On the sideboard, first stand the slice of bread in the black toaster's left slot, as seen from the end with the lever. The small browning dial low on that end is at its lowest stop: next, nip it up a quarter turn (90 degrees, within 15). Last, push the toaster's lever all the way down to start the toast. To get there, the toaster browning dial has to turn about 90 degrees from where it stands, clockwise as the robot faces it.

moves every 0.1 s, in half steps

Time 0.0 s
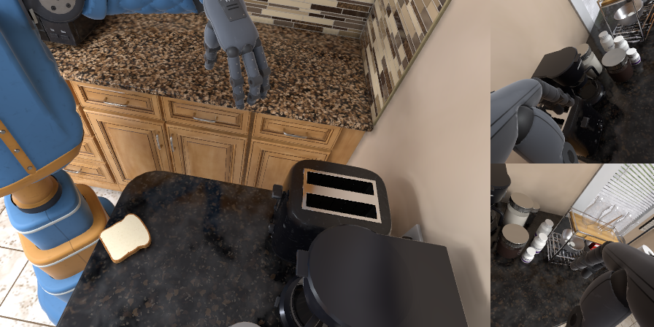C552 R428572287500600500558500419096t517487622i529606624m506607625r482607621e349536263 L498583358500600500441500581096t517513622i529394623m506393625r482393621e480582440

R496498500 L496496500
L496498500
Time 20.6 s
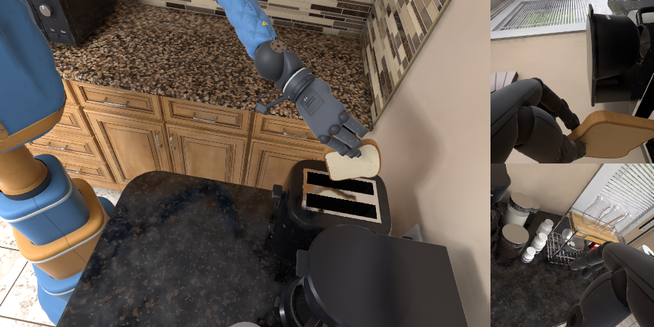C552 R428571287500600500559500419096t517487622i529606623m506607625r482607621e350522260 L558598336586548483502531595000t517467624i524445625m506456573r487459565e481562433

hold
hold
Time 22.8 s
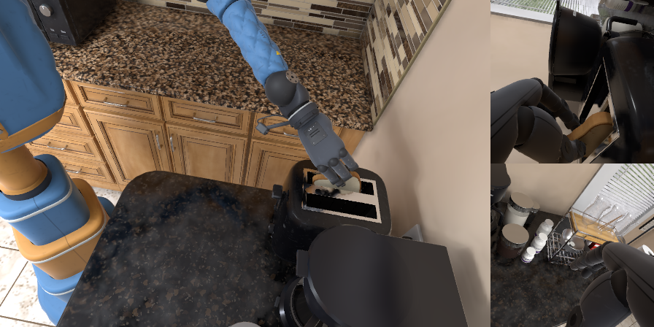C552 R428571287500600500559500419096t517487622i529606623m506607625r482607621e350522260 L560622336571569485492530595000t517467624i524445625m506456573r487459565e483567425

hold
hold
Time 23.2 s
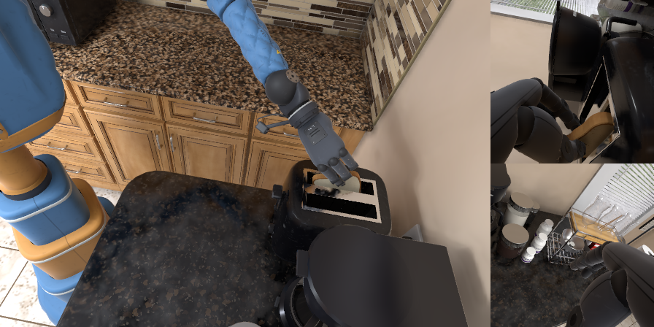C552 R428571287500600500559500419096t517487622i529606623m506607625r482607621e350522260 L560622336571569485492530595000t517467624i524445625m506456573r487459565e483567425

Lt500502500i500497501
Lt500507500i501490501m500500501r500500501
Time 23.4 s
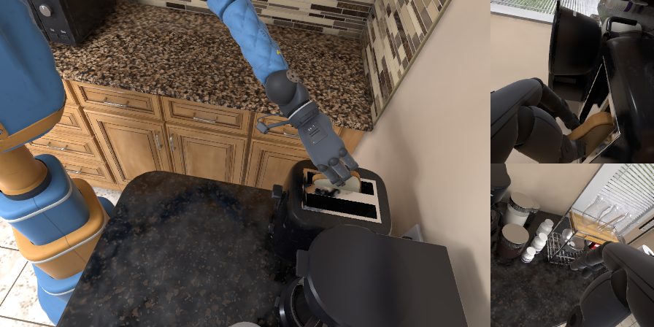C552 R428571287500600500559500419096t517487622i529606623m506607625r482607621e350522260 L560622336571569485492530595000t517467624i524445625m506456573r487459565e483567425

Lt500511500i501485500m500500502
Lr500500501
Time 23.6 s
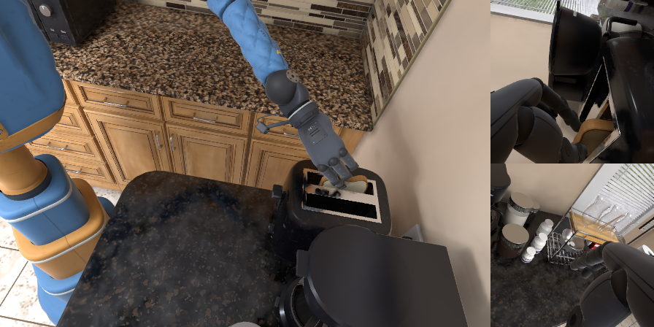C552 R428571287500600500559500419096t517487622i529606623m506607625r482607621e350522260 L560622336571569485492530595010t517473624i525436625m506456574r487459566e483567425

hold
Li500497500
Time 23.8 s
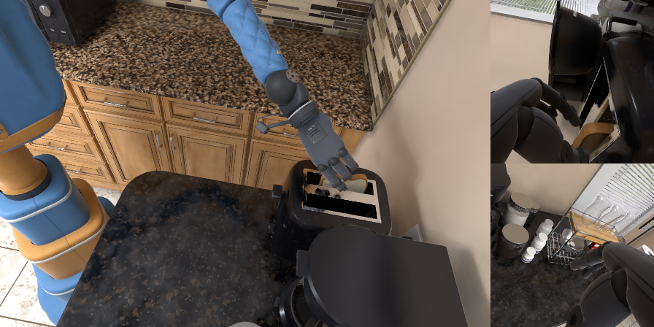C552 R428571287500600500559500419096t517487622i529606623m506607625r482607621e350522260 L560622336571569485492530595017t517477624i526430625m506456575r487459566e483567425

hold
L495494502
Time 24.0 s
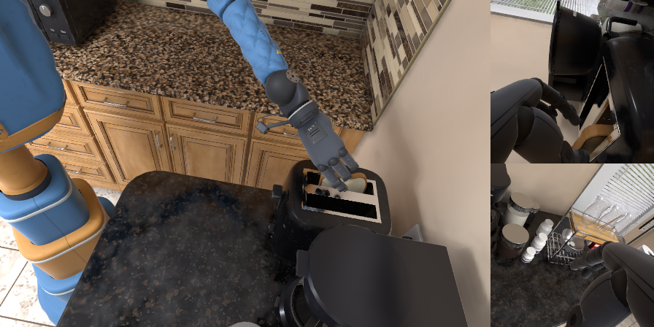C552 R428571287500600500559500419096t517487622i529606623m506607625r482607621e350522260 L560622336571569485492530595019t516478624i526429625m506456575r487459566e483567425

L479484503
L460474505
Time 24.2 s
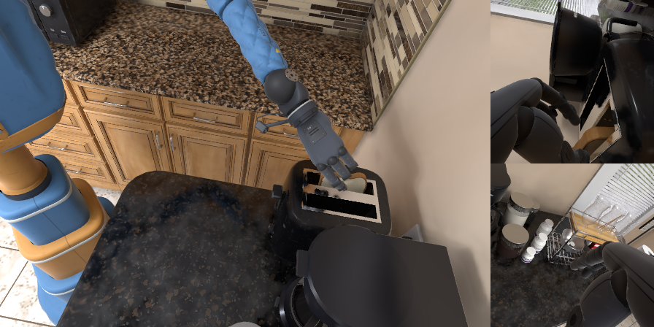C552 R429571287500600500559500419096t517487622i529606623m506607625r482607621e350522260 L558621336571569485492530595019t516478624i526429625m506456575r487459566e483566427

L437474505498500499500
L420480501496502498500
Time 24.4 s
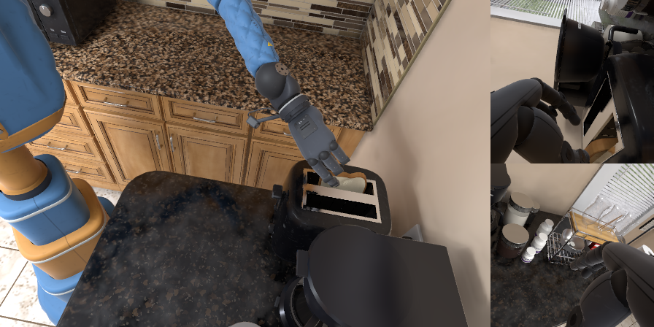C552 R428571287500600500559500419096t517487622i529606623m506607625r482607621e350522260 L552618337571568484492530595019t516478624i526429625m506456575r487459566e481564431

L406492497495502497500
L400504491494502499500e482508527
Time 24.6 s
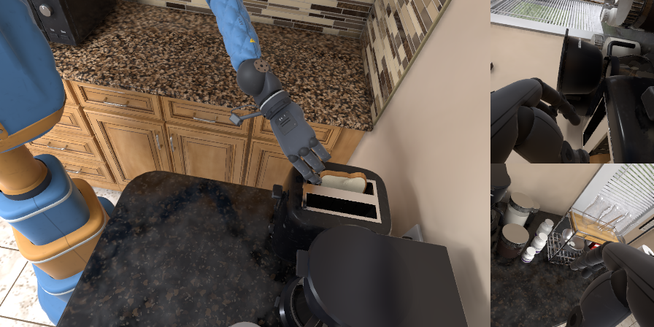C552 R428571287500600500559500419096t517487622i529606623m506607625r482607621e350522260 L542617336572568482493532594019t516478624i526429625m506456575r487459566e479564435

L396510490492502498500e483514521
L397514488492502498500
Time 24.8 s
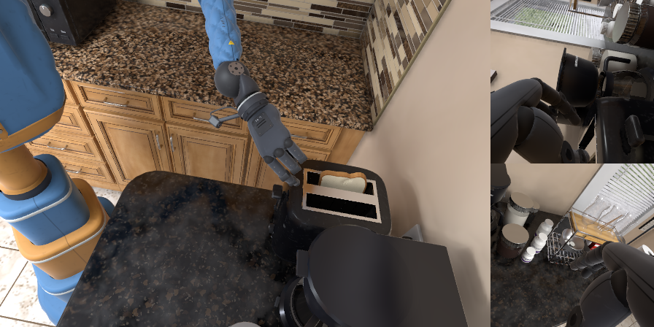C552 R428571287500600500558500419096t517487622i529606623m506607625r482607621e350522260 L531618335572567480494535593019t516478624i526429625m506456575r487459566e478565438

L401530488492504498500
L415544488490504497500
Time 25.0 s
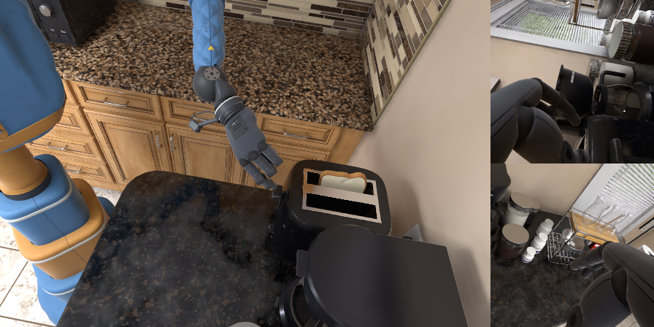C552 R428571287500600500559500419096t517487622i529606623m506607625r482607621e350522260 L521622334572566477495538592019t516478624i526429625m506456575r487459566e475570440

L442568487488504497500
L470584488488504497500e438600486
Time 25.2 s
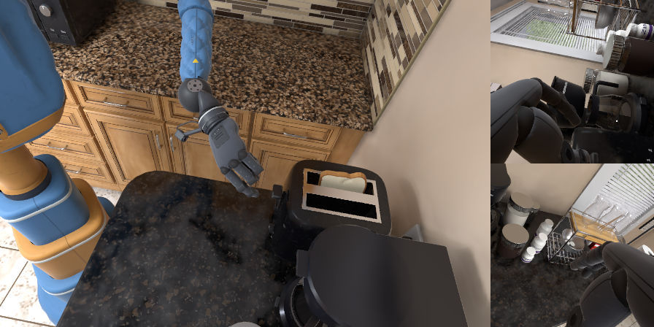C552 R428571287500600500559500419096t517487622i529606623m506607625r482607621e350522260 L514629332572564473497542591019t516478624i526429625m506456575r487459566e469579440

L495586491490502497500e437592478
L508578493490502497500e436582471
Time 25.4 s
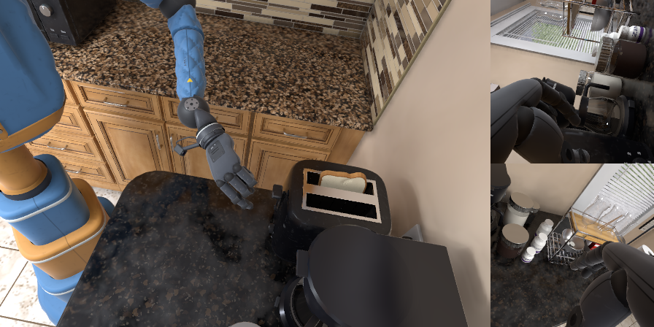C552 R428571287500600500559500419096t517487622i529606623m506607625r482607621e350522260 L513639331572562470498546589019t516478624i526429625m506456575r487459566e462589438

L513570495492502498500e443570466
L512566497494502499500e471544464
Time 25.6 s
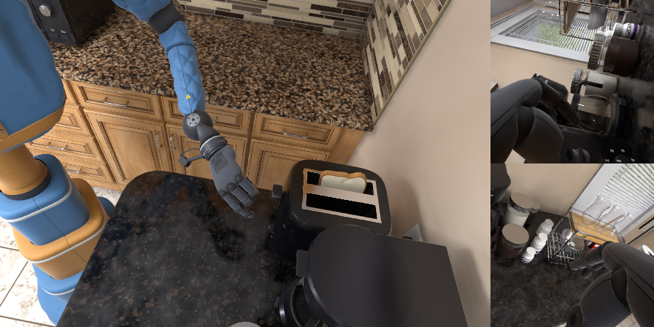C552 R429571287500600500559500419096t517487622i529606623m506607625r482607621e350522260 L515647330572561467498549587019t516478624i526429625m506456575r487459566e456597434

L511560496495502497500e508516461
L509554495495502497500
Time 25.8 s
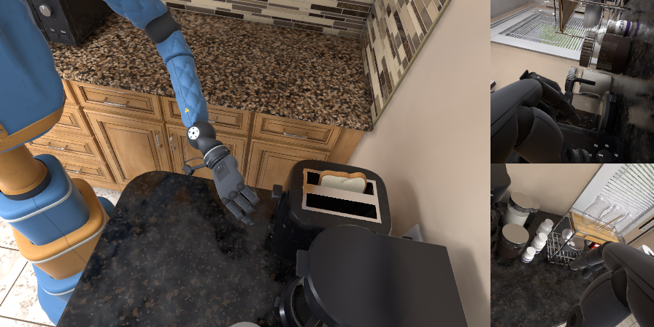C552 R428571287500600500559500419096t517487622i529606623m506607625r482607621e350522260 L517654330573560466499551586019t516478624i526429625m506456575r487459566e456599430

L509542495496502498500
L505528498496502500500
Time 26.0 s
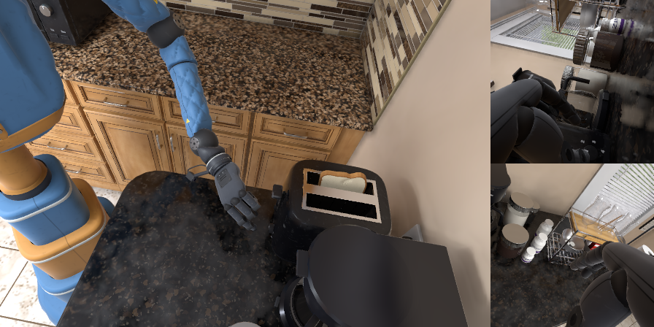C552 R429571287500600500559500419096t517487622i529606623m506607625r482607621e350522260 L518660329573559464500552585019t516478624i526429625m506456575r487459566e458600426

L500510500
L497498501500500500500
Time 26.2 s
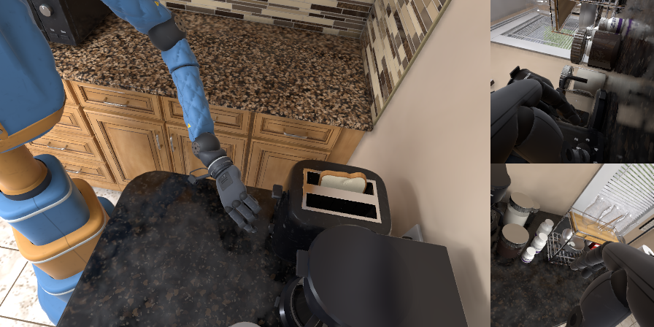C552 R429571287500600500559500419096t517487622i529606623m506607625r482607621e350522260 L519661329572558463501553585019t516478624i526429625m506456575r487459566e459600425

hold
hold
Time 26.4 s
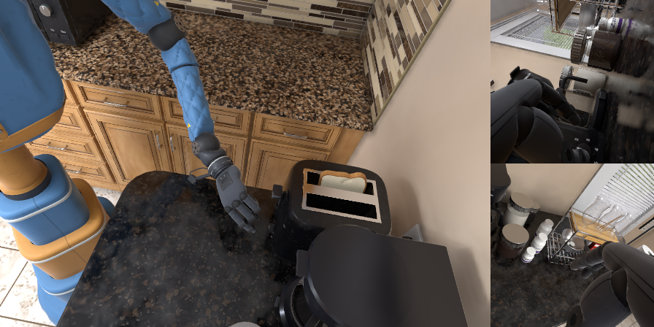C552 R428571287500600500559500419096t517487622i529606623m506607625r482607621e350522260 L518661329572558463501553585019t516478624i526429625m506456575r487459566e459600425

L510504498t500499500i500501500
L524510496
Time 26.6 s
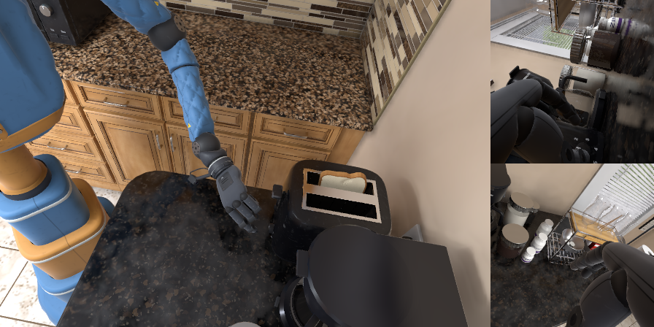C552 R428571287500600500558500419096t517487622i529606623m506607625r482607621e350522260 L519662329572558463501553585019t517478624i526429625m506456575r487459566e459600424

L529510494
L527508495
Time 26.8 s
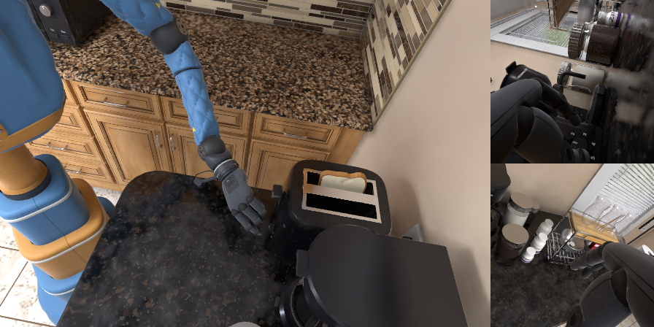C552 R428571287500600500558500419096t517487622i529606623m506607625r482607621e350522260 L523663328572558463501553585018t517477624i526430625m506456575r487459566e461599421

L521504497
L516500499
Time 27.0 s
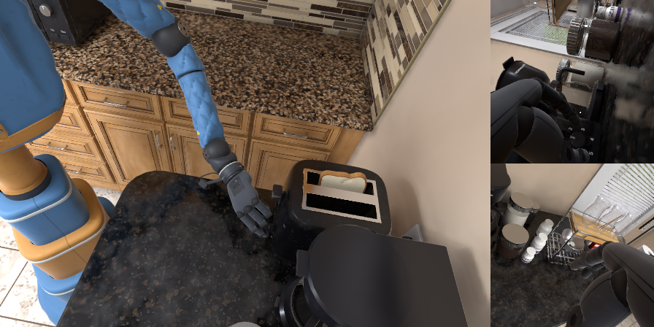C552 R429571287500600500559500419096t517487622i529606623m506607625r482607621e350522260 L526664328572558463501553585017t517477624i526430625m506456575r487459566e462599418

L507498499
hold
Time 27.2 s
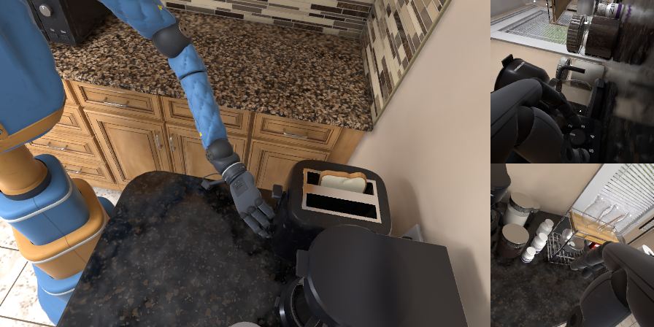C552 R428571287500600500559500419096t517487622i529606623m506607625r482607621e350522260 L527665328572558463501553585017t517477624i526430625m506456575r487459566e463599417

hold
hold
Lt500494500i499505500
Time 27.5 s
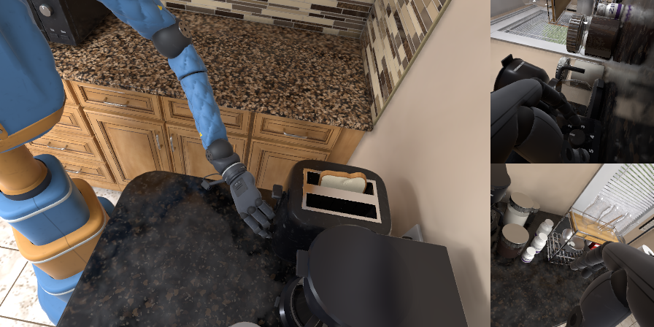C552 R428571287500600500559500419096t517487622i529606623m506607625r482607621e350522260 L527665328572558463501553585017t517477624i526430625m506456575r487459566e463599417

Lt500489500i499511500
Lt501496499i500503499
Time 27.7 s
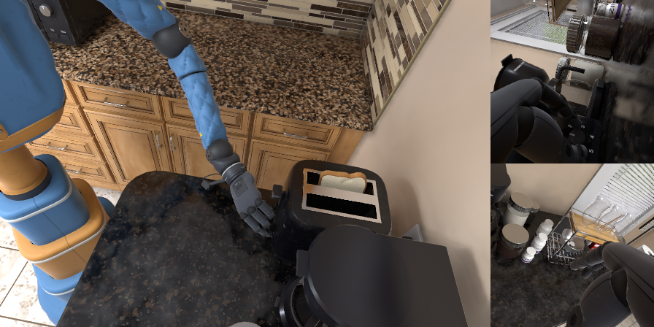C552 R428571287500600500559500419096t517487622i529606623m506607625r482607621e350522260 L527665328572558463501553585008t516471624i525436625m506456575r487459566e463599417

Lt500499500i500501500
Lt501496499i500504499
L497496501t500492498i499509498m500500498r500500498
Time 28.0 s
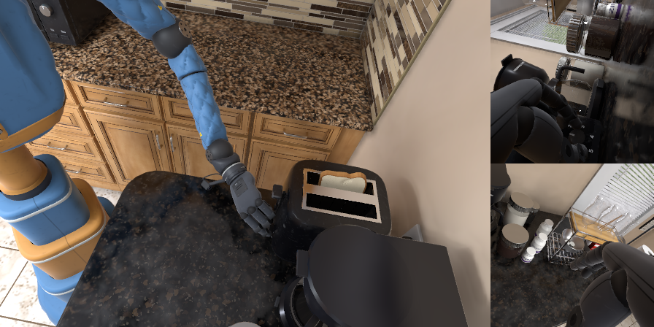C552 R428571287500600500559500419096t517487622i529606623m506607625r482607621e350522260 L527665328572558463501553585008t517471624i525436625m506456575r487459566e463599417

Lt501489497i499512497m500500497r500500497
Lm500500497r500500497
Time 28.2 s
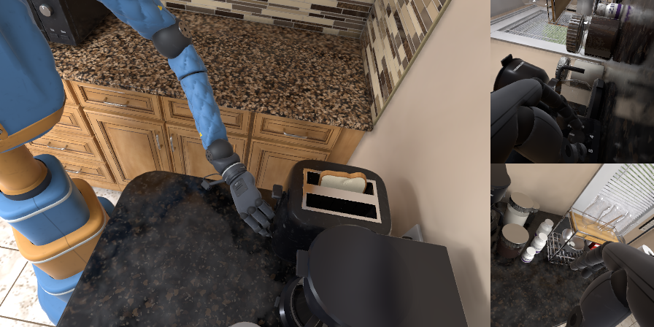C552 R428571287500600500559500419096t517487622i529606623m506607625r482607621e350522260 L527665328572558463501553585007t516470623i525437625m506456572r487459564e463599417

Lm500500497r500500497
Lm500500497r500500497
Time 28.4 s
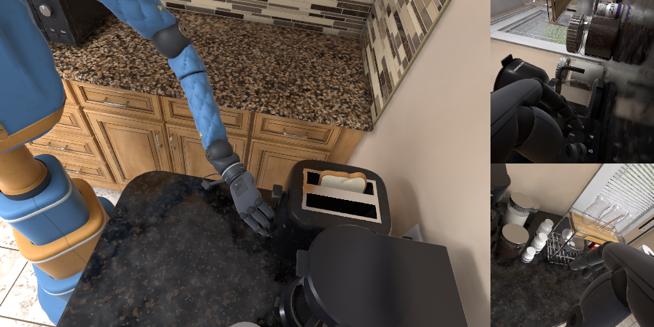C552 R428571287500600500559500419096t517487622i529606623m506607625r482607621e350522260 L527665328572558463501553585007t516470623i525437625m506456571r487459562e463599417

Lm500500497r500500497
hold
Lm500500497r500499497
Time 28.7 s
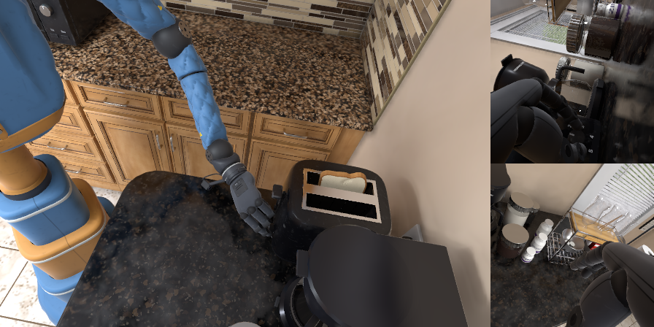C552 R428571287500600500559500419096t517487622i529606623m506607625r482607621e350522260 L527665328572558463501553585007t516470623i525437625m506456569r487459560e463599417

L497496501504500500500
L497496501512500499500m500500497r500499498
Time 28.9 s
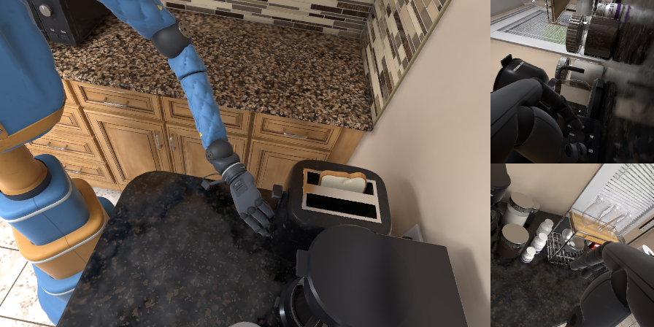C552 R428571287500600500559500419096t517487622i529606623m506607625r482607621e350522260 L527665328572559464501552586007t516470623i525437625m506456567r487459558e463599417

L498496499519500498500
L497496496526500497500i499511496m500499498r500499499
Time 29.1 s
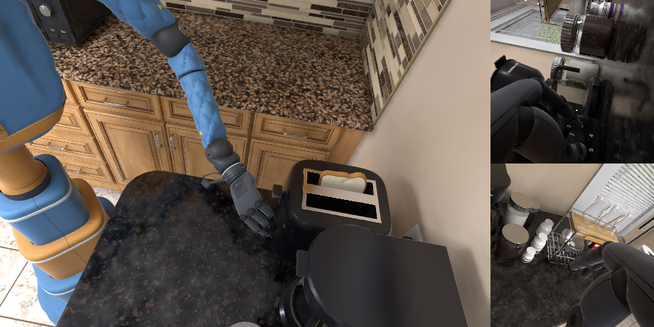C552 R428571287500600500559500419096t517487622i529606623m506607625r482607621e350522260 L527665327573561468501546589006t516469623i525437625m506456565r487458558e462599418

L497496496528500498500
L498496499523500498500e462530495
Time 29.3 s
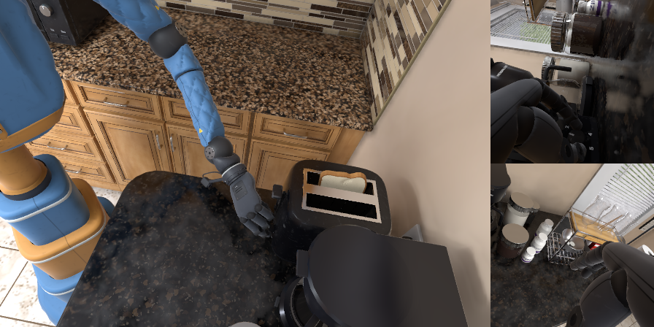C552 R428571287500600500559500419096t517487622i529606623m506607625r482607621e350522260 L527665327573563475501536593007t516470623i525437625m506455564r486457557e459601418

L496494498514502498500e472522493
L496490494510504498500
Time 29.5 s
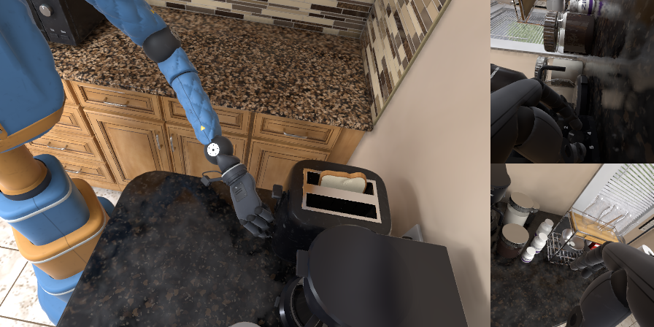C552 R428571287500600500559500419096t517487622i529606623m506607625r482607621e350522260 L527665327573564478502531595007t516469623i525437625m506455564r486457557e456604418

L495492496511502496500
L496494498512500497500
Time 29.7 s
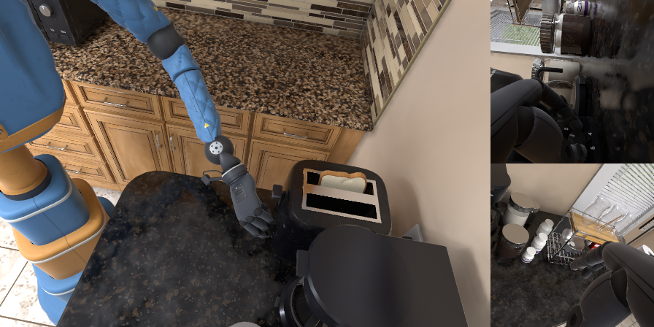C552 R429571287500600500559500419096t517487622i529606623m506607625r482607621e351522260 L527665327574564480503527596008t516471623i525438624m506455564r486457557e460601418

L498496499513500500500
L497494496519500498500
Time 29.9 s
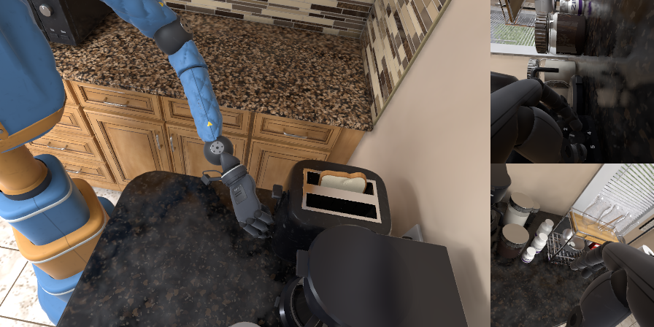C552 R429571287500600500559500419096t517487622i529606623m506607625r482607621e350522260 L527665327574565483503522598008t516471623i525438624m506455564r486457557e464597418

L495494496528500498500
L497496496534500499500
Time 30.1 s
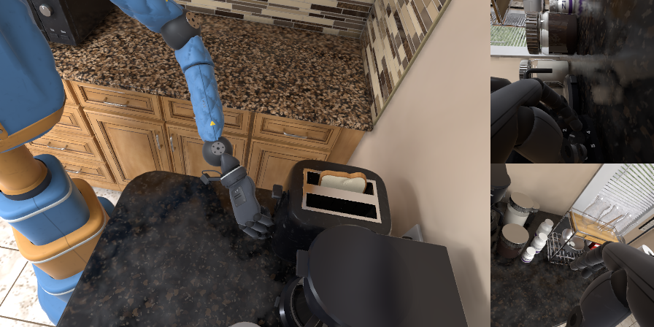C552 R428571287500600500559500419096t517487622i529606623m506607625r482607621e350522260 L527664327575565490503512599008t516471623i525439624m506455564r486457557e470592416

L497496496538498499500
L497496496539498497500
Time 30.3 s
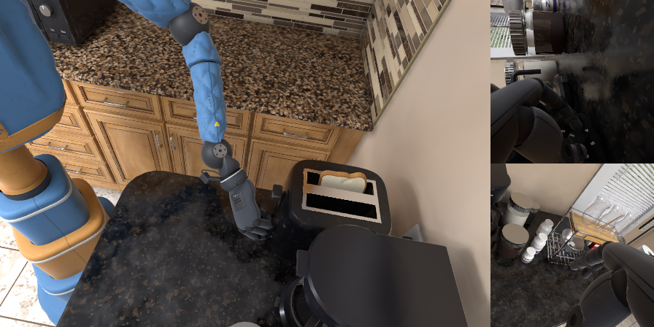C552 R429571287500600500559500419096t517487622i529606623m506607625r482607621e350522260 L527665326576565500502498600008t516471623i525438624m506455564r486457557e475587412

L497496496538500499500
L497498496538500499500
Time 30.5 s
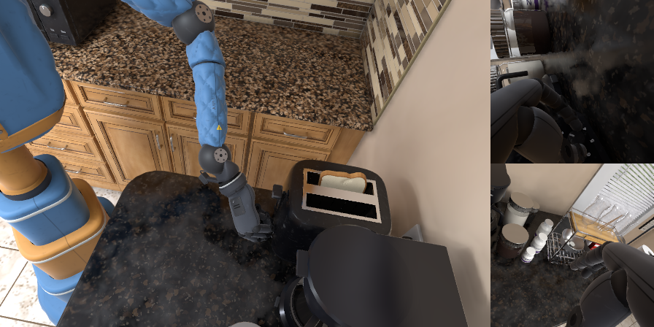C552 R428571287500600500559500419096t517487622i529606623m506607625r482607621e350522260 L527665326576564509502483599007t516471623i525438624m506455564r486457557e478584408

L497498496538498496500
L495498496538498496500
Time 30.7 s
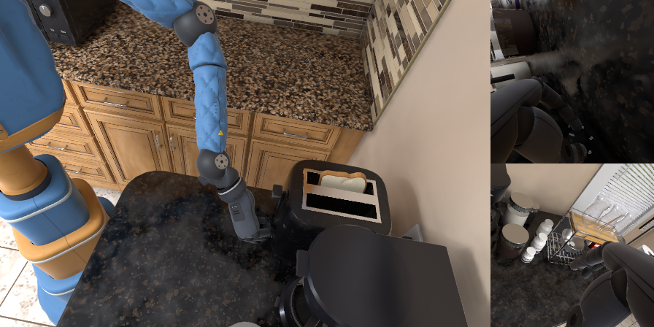C552 R428571287500600500559500419096t517487622i529606623m506607625r482607621e350522260 L527665326577561518501469595007t516470623i525438625m506455564r486457557e479582402

L496498494537498498500
L496498494537498498500
